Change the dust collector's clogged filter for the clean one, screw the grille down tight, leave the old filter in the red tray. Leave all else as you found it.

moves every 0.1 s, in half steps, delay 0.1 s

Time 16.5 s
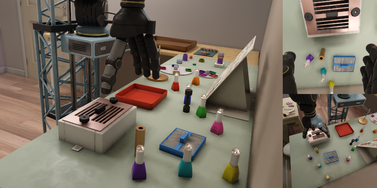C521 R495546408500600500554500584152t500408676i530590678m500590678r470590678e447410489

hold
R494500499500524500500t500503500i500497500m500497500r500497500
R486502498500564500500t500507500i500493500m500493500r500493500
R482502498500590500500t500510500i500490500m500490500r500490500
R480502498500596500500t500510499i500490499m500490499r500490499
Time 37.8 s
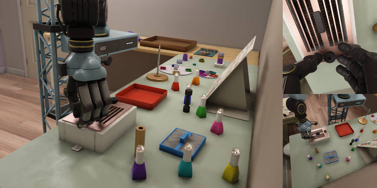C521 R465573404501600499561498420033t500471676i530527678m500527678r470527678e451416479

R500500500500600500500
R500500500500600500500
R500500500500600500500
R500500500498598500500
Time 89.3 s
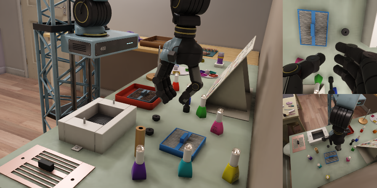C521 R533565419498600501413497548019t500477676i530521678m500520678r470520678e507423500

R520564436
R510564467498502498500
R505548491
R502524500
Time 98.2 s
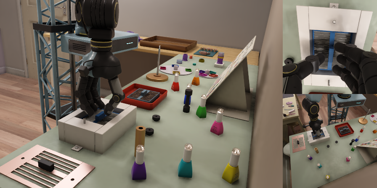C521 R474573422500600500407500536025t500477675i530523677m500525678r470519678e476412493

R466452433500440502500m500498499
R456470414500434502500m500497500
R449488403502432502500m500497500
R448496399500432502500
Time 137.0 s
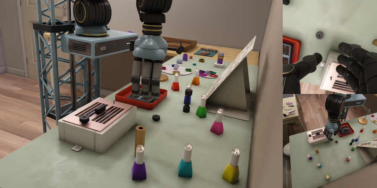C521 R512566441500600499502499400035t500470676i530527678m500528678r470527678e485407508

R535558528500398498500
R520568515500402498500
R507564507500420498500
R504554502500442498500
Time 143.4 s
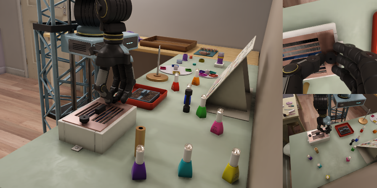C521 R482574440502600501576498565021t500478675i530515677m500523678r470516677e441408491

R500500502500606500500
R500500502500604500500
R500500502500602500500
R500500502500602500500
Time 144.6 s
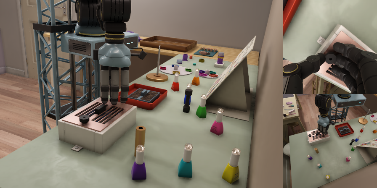C521 R482574441500600498497498400021t500478675i530515677m500523678r470516677e468405501

R502500500500600500500
R502502498500600500500
R500502498500602500500
R500500498500604500500
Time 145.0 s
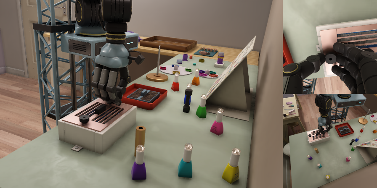C521 R482574441499600498429498430021t500478675i530515677m500523678r470516677e477406504

R500500498500604500500
R500502498500606500500
R500502498500606500500
R500502498502606500500
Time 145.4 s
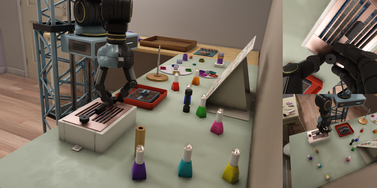C521 R482574440498600499400498501021t500478675i530515677m500523678r470516677e487409506

R498502498500606500500
R498502498500604500500
R498500498500604500500e539516509
R498502498500606500500
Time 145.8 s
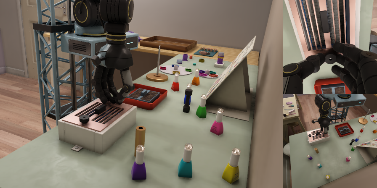C521 R482574440499600501431498572021t500478675i530515677m500523678r470516677e497413508

R498502500500606500500m500491497
R498502500500606498500t500503500m500496499
R498502500500604498500t500499500m500500501
R498502500500582500500i500501500m500501500r500501500
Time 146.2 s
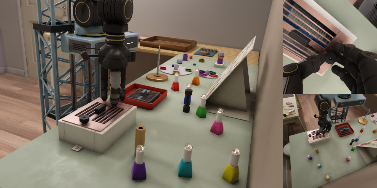C521 R482574440501600501503499600022t500478676i530515677m500523679r470516677e507417511

R500502500500542500500t500499500
Rt500499500i500502500m500501500r500502500
Rt500498500i500503500m500501500r500503500
Rt500494500i500507500m500505500r500507500
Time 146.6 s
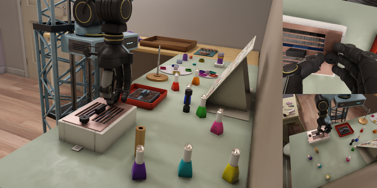C521 R481574440501600501531499595025t500477676i530517677m500525679r470517677e510419511

Ri500509501m500506499r500509501
R498500500500492500500m500503499
R500498502500458502500i500505501m500499500
R502496502500420502500m500498500r500502500
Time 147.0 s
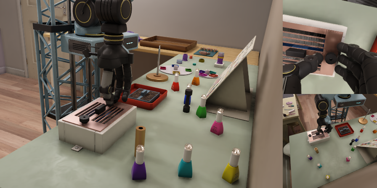C521 R481574440501600501525499597034t500472676i530525678m500529678r470525678e508418511

R500496502500402500500t500499500m500498500
R500498502500398500500r500501500
R500500502500398500500
R500500502500396500500
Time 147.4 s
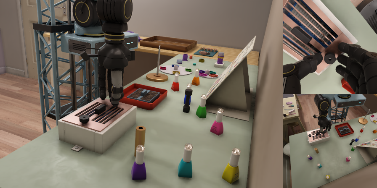C521 R482573440499600501454499589033t500471676i530526678m500528678r470526678e498413509

R498500500500394500500
R500498500498394500500
R502500500498394500500
R500500500500394500500
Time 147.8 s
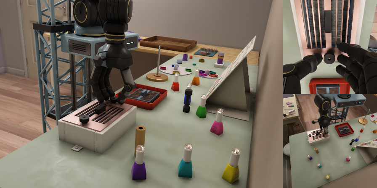C521 R482573440499600500405499530033t500471676i530526678m500528678r470527678e488409507

R500500500500396500500
R500498500500396500500
R500498502500396500500
R500500500500396500500
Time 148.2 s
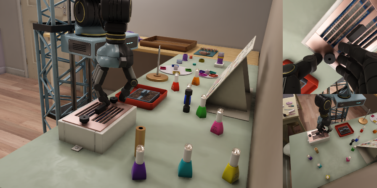C521 R482573441499600499412498453033t500471676i530526678m500528678r470527678e479407504

R498500500500398500500e451492486
R500500500500400500500
R500500500500400500500
R500500500500400500500
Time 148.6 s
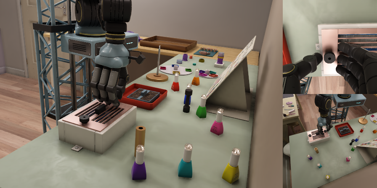C521 R482573440499600498469498405033t500471676i530526678m500528678r470527678e469406501

R500498500500400500500
R500498500500400500500
R500500500500398500500
R500500500500398500500
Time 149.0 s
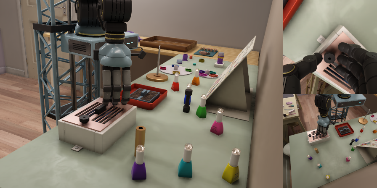C521 R482573441500600498543498410033t500471676i530526678m500528678r470527678e461405499

R500500500500400500500
R500500500500400500500
R500500500500400500500
R500500500500400500500e452506482
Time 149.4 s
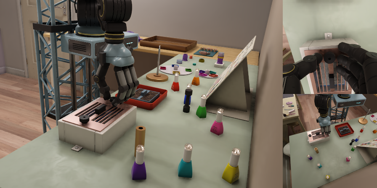C521 R482573441501600499594498465033t500471676i530526678m500528678r470527678e453406496

R500500500500396500500
R498500500500394500500
R500500502500396500500
R500500502500396500500
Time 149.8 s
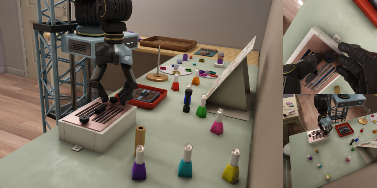C521 R482573441502600500591498541033t500471676i530526678m500528678r470527678e443408492

R500502500500394500500
R500502500500394500500
R500500500500394502500
R500500500500394502500
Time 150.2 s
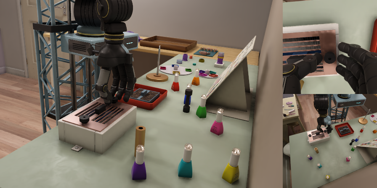C521 R482573441501600501535498594033t500471676i530527678m500528678r470527678e433411488

R500500500500396500500
R500500500500396500500
R500500500500396500500t500503500i500497500m500497500r500497500
R502502498500396500500t500505500i500495500m500495500r500496500e447530475
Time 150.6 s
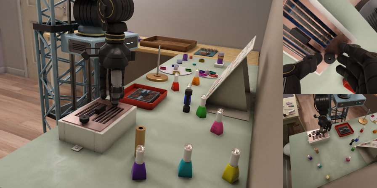C521 R482573441499600501457499590033t500471676i530526678m500527678r470527678e424415484

R502502498500414500500m500495500r500496500
R500502498500454500500t500505500i500495500m500495500r500496500
Rt500505500i500495500m500499500r500496500
Rt500499500r500496500
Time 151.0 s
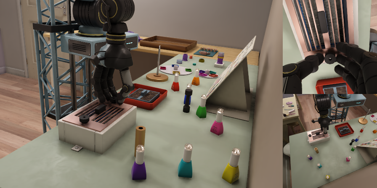C521 R482574440499600501419499559025t500475676i530521678m500524679r470522678e417418481

Rt500503499i500499500m500497499r500500499
R500500500500516500500t500507497i500498499m500493498r500499499
R500500500500554500500t500512496i500496498m500491498r500497499
R500500500500588500500m500492498
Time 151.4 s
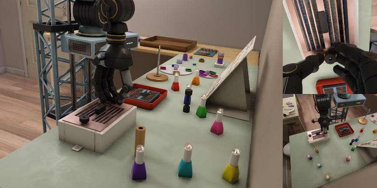C521 R482574440499600501425499567024t500477675i530518678m500524678r470520677e420417482

R498500500500604500500t500511496m500491497r500496499
R498500500500606500500m500490497
R498500500500606500500i500499500
R498500500500606498500
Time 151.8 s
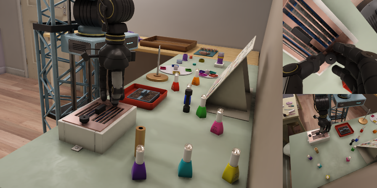C521 R482574440500600502492498600023t500478675i530515676m500524678r470516676e430412486

R498498502500606500500i500499500
R498500502500606500500t500510497m500489497
R500500502500606500500
R500498502500606500500
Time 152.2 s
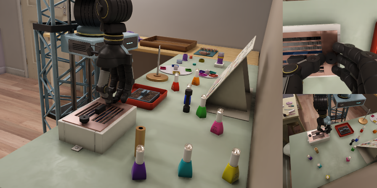C521 R482574440502600501566498575022t500479675i530514676m500524678r470516676e440409490

R500500502500604500500
R500500502500604500500
R500500502500604500500
R502500502500602500500
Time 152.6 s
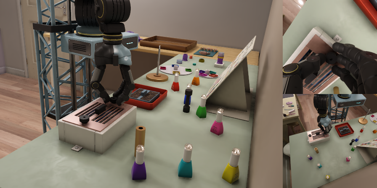C521 R481574441502600500600498505022t500479675i530514676m500525678r470516676e449407494

R502500502500602500500
R502500500500602500500
R502500500500600500500
R502498500500600500500
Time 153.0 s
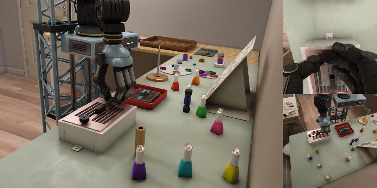C521 R481574441502600499576498435022t500479675i530514676m500525678r470516676e458406498

R502498500500600500500
R502500500500600500500
R502500498502602500500e537502511
R502500498502602500500
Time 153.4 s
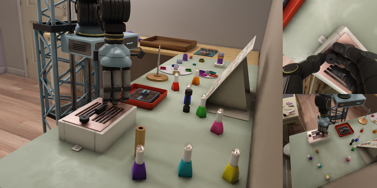C521 R482574441501600498510498401022t500479675i530514676m500525679r470516676e466406501

R502500498500600500500
R502500498500600500500
R500500498500602500500
R500500498500602500500
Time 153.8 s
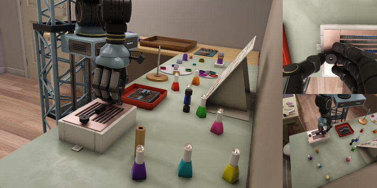C521 R482574441500600498439499421022t500479675i530514676m500524678r470516676e475407503

R500500498500604500500
R498500498502604500500
R498500498502606500500
R498500498500606500500
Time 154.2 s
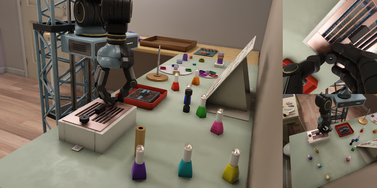C521 R482574441499600500401499487022t500478675i530514676m500524678r470516676e485409506

R498500498500606500500
R498500500502606500500
R498500500502606500500e543516507
R498500500500604500500
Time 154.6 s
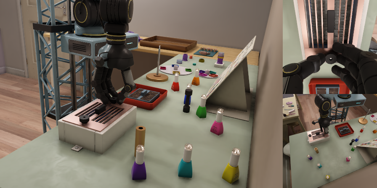C521 R482574440499600501422499563022t500479675i530514676m500524678r470516676e496412508

R496500500500604500500
R498500500500606500500t500508497i500499500m500490497r500499500
R498500500500604500500t500503499m500496499
R496500502500600500500t500499500i500501500m500501500r500501500
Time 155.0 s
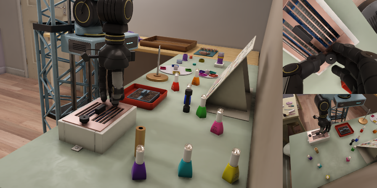C521 R482574440500600501490499599022t500479675i530513676m500524679r470515676e506417510

R498500502502570500500
R500500500500530500500t500499500i500502500m500501500r500502500
R500500500500506500500t500499500i500502500m500501500r500502500
Rt500497500i500504500m500503500r500504500
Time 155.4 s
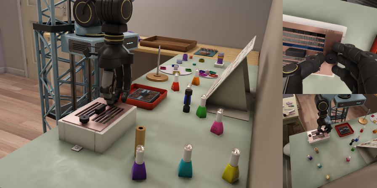C521 R481574440501600501531499595026t500477676i530515676m500526679r470516676e511419512

Rt500494500i500508501m500504500r500507501
R498500500500492500500i500510502m500502500r500508502
R500498502500456500500m500500499
R500496502500418500500i500505501m500498499r500504501
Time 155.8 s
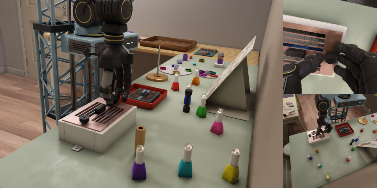C521 R481574440500600502525498597034t500472676i530523677m500529679r470524677e509418511

R502496502500400500500i500503500
R500498502498396500500i500502500r500502500
R502498502498396500500
R500498502500396500500
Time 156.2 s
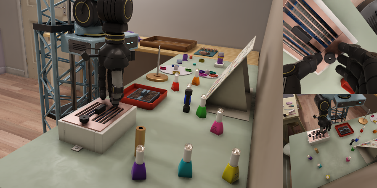C521 R481573441499600501453499588033t500471676i530527678m500528678r470526678e498413509

R500500500500396500500
R500500498500398500500
R500500500500398500500
R500498500498396500500
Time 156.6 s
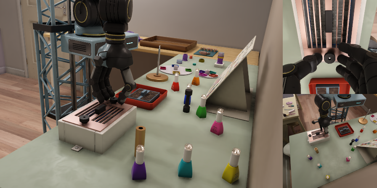C521 R482573440499600501405498530033t500471676i530527678m500527678r470527678e489409507

R500500500498396500500
R500498500500398500500e449488488
R500500502500398502500
R498500500500396500500
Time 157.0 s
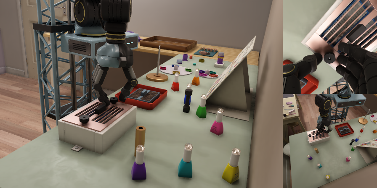C521 R482573440498600499411498454033t500471676i530527678m500527678r470527678e478407504

R500500502500396500500
R500500500500398500500
R500500500500398500500
R500498500500396500500
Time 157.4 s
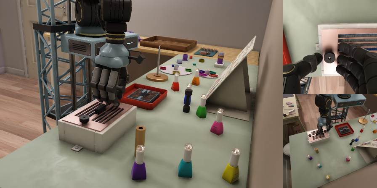C521 R482573441499600498469498405033t500471676i530527678m500527678r470527678e470406502

R500498500500396500500
R500500500500398500500
R500500500500398500500
R500500500500396500500
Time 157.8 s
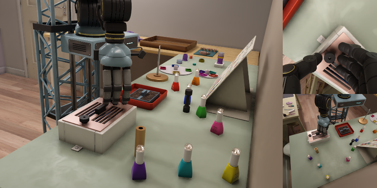C521 R482573441501600498545498411033t500471676i530527678m500527678r470527678e461405499

R500500500500396500500
R500500500500396500500
R500500500500396500500
R500500500500398500500e454506480
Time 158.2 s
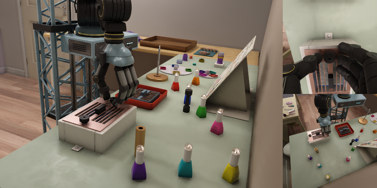C521 R482573441502600499595498469033t500471676i530527678m500527678r470527678e452406496

R500500500500398500500
R500500500500396500500
R500500502500396500500
R500500500500398502500
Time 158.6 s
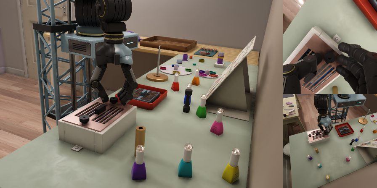C521 R482573441502600500589498545033t500471676i530527678m500527678r470527678e443408492

R500500500500398502500
R500502500500396500500t500503500i500497500m500497500r500497500
R498502498500396500500t500507500i500494500m500493500r500494500
R498504498500416500500t500510500i500490500m500490500r500490500
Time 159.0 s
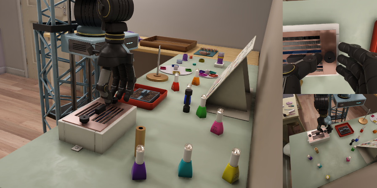C521 R482573441501600501532499595031t500472676i530526678m500526678r470526678e434411488

R500502498500458500500t500511500i500489500m500489500r500489500
Rt500503498i500500499m500498499r500500499
Rt500511495i500499498m500493497r500499498
Rt500519491i500496497m500488495r500496497
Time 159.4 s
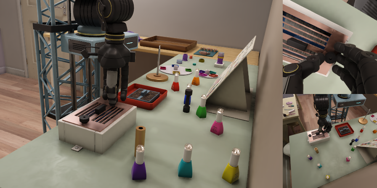C521 R482574440500600501504499600024t500476676i530518677m500524679r470518677e432412487

R500502500502522500500t500520491i500493497m500487495r500493497
R496502500504564498500t500521491i500492498m500484495r500492498
R494502499504598498500m500483495
R494500501502610498500t500519492m500481494
